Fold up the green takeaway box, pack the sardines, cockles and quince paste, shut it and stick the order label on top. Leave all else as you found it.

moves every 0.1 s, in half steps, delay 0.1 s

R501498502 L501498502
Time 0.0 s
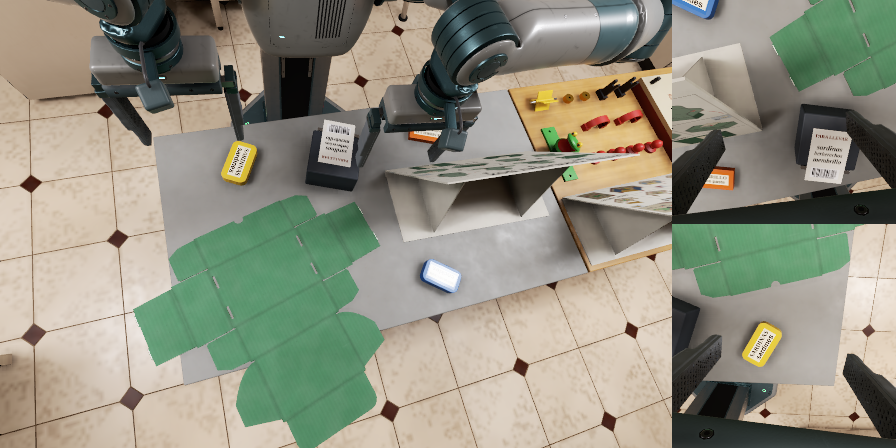C571 R458626321500600500401500486128e380574351 L544635321500600500401500486128e620582357

B500495503
B499484510
B498468520
R492500503 B497454529
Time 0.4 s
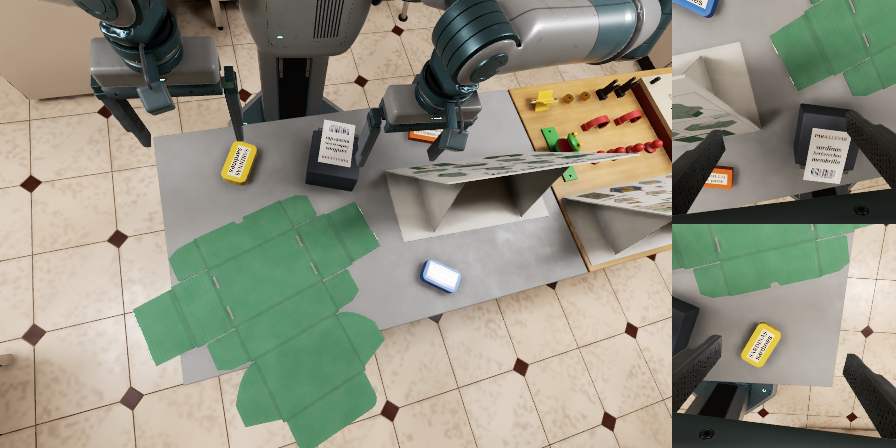C571 R458626320500600500401500485128e379574350 L544635322499600500401500485128e618582358

B497444535
B497441537
B497444536
B497452531
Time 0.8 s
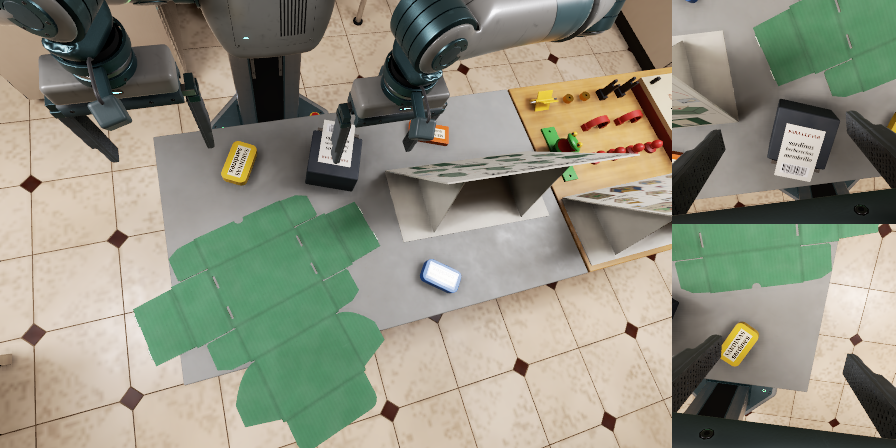C571 R446626314501600500403501475128e367574337 L531635324500600500403500475128e605582367

B498464523
B499479513
hold
B499499501
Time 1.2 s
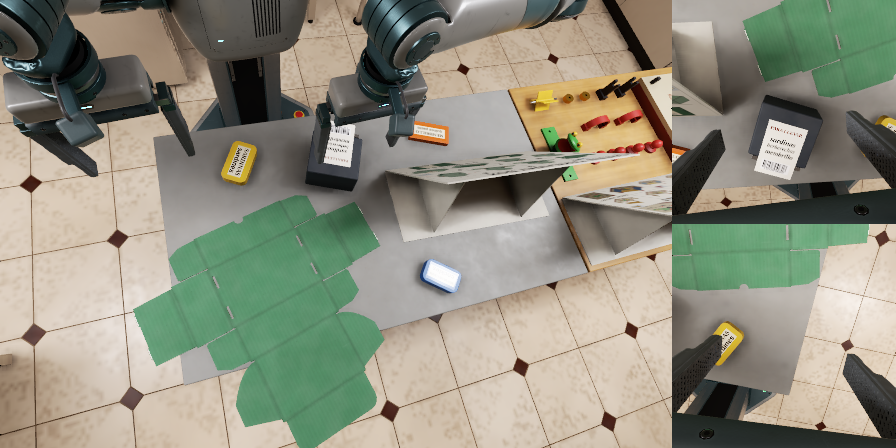C571 R440626310501600500405501470128e360574326 L525635325500600500405500470128e595582373

B499499501
L498498504 B499497502
B500496502
B500495503
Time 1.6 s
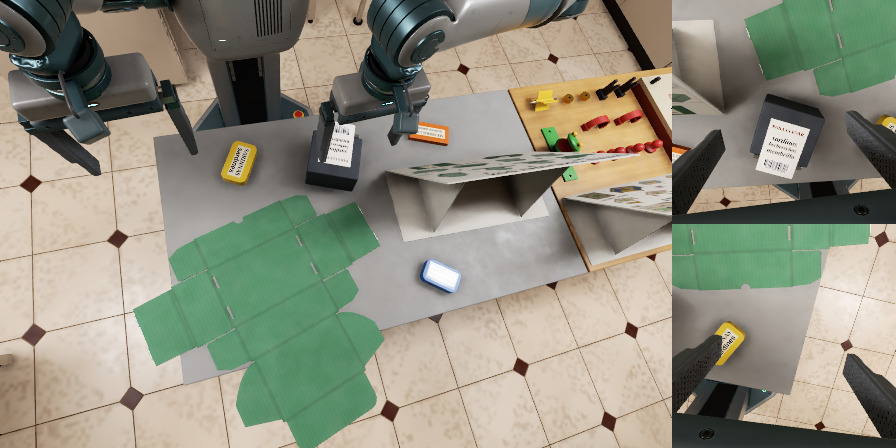C571 R441626310500600500405500469128e359574326 L526635325500600500405500469128e594582374

B500494504
B499494504
B499493504
B499492505
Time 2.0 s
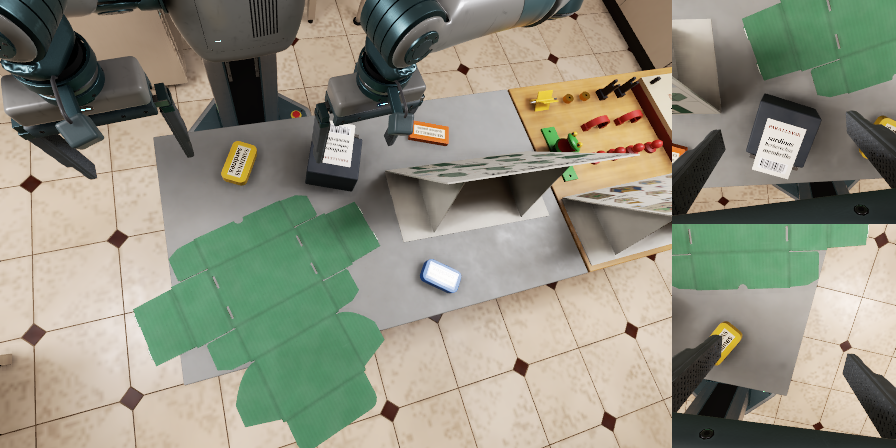C571 R440626309500600500405500468128e358574325 L524635325500600500405500468128e592582374

B500491506
B500491506
B499490506
B499490507
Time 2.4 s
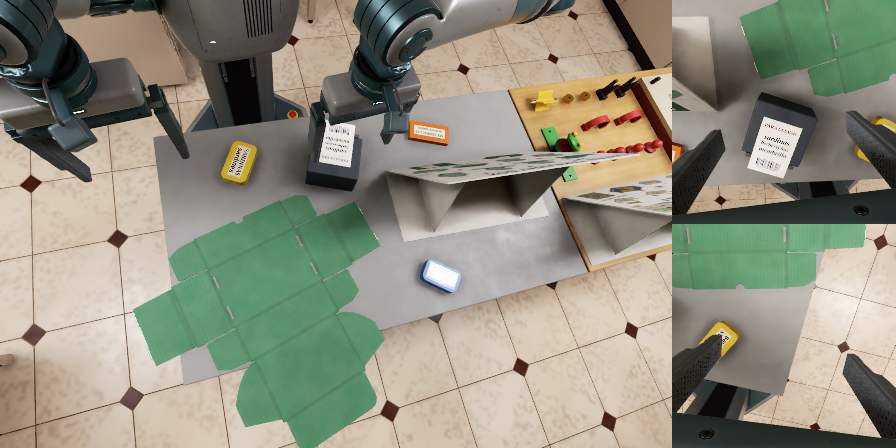C571 R439626308500600500406500467128e356574322 L523635325500600500406500467128e590582375

B499489507
B499489507
B499489507
B499489507
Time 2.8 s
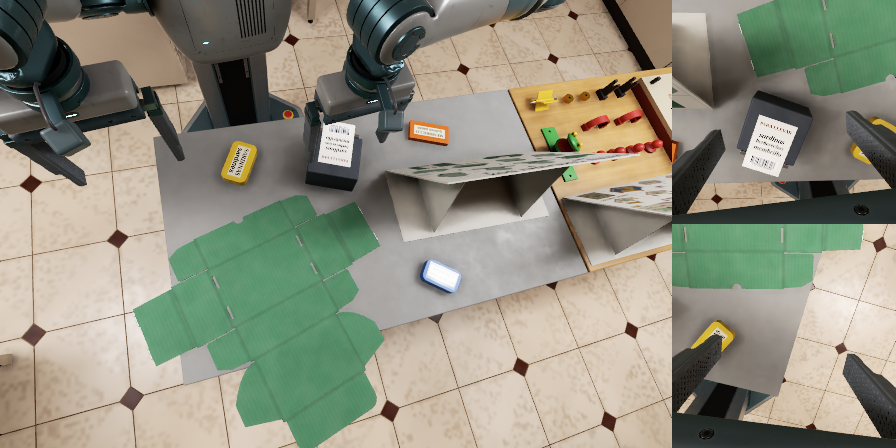C571 R437626306500600500406500465128e354574319 L521635326500600500406500465128e587582377

B499488507
B499488507
B499489507
B499489507
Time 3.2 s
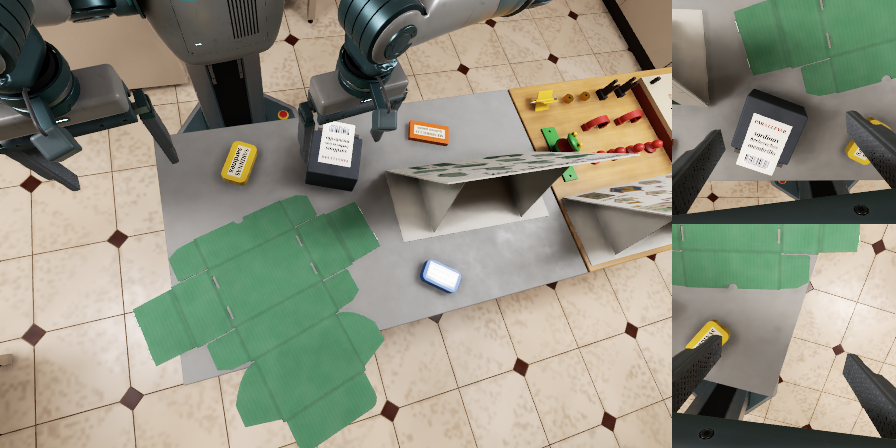C571 R435626305500600500407500463128e352574316 L518635326500600500407500463128e584582378

B499489507
B500490507
B500490506
B499491506
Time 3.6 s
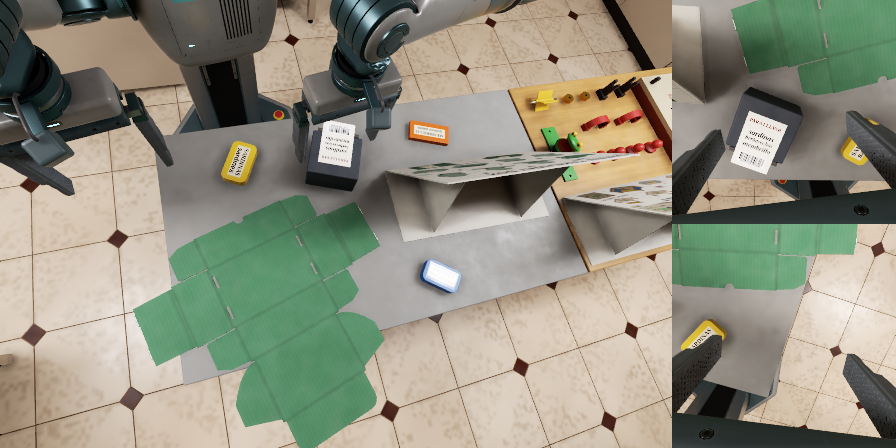C571 R433626303500600500408500461128e350574313 L516635326500600500408500461128e580582380

B499491506
B499492505
B499493504
B499494504
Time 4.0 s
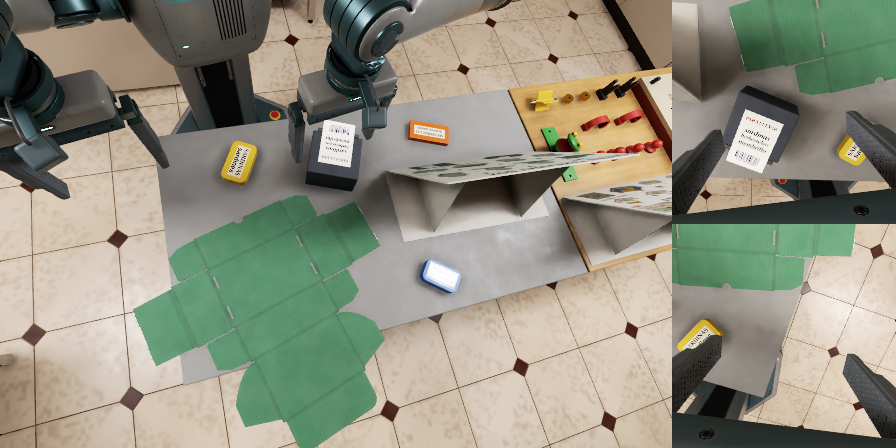C571 R432626302500600500409500460128e349574310 L514635326500600500408500460128e578582381

B500494504
B500495503
B500496502
hold
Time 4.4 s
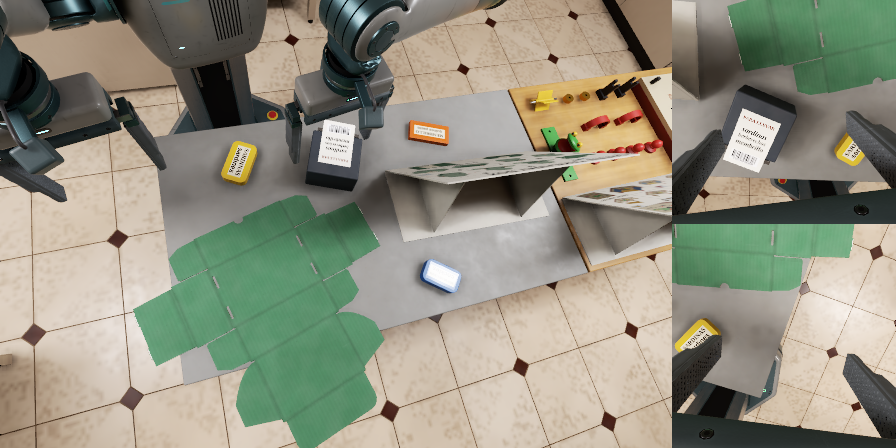C571 R431626301500600500409500459128e348574308 L513635326500600500409500459128e576582382

B500498501
hold
hold
hold
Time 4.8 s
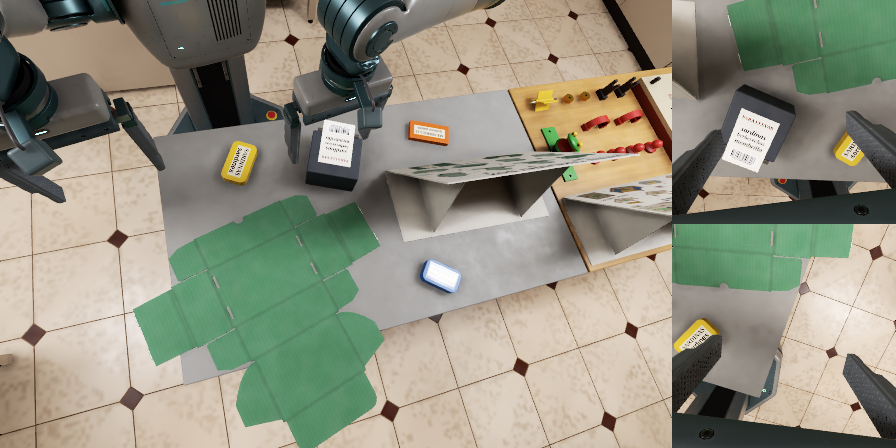C571 R431626301500600500409500459128e347574308 L513635326500600500409500459128e575582382

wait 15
B499499501
B494494504
B487485509
B479476515
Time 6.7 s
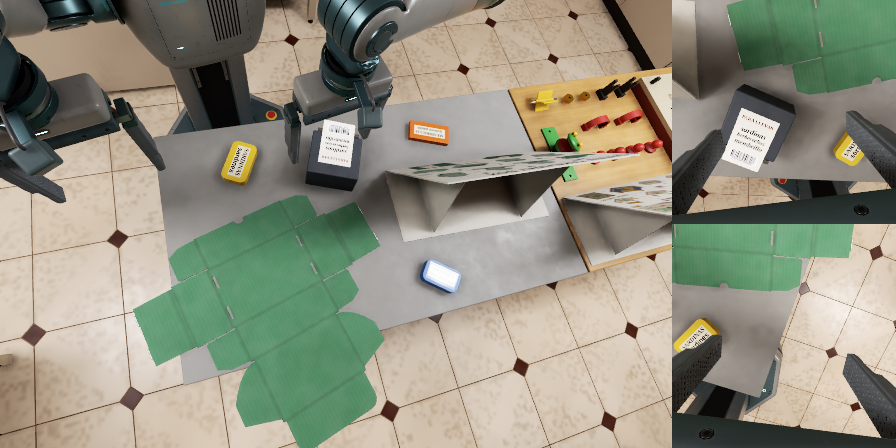C571 R431626301500600500409500458128e347574308 L513635326500600500409500458128e575582383

B472469520
B466462524
B462456528
B459452531
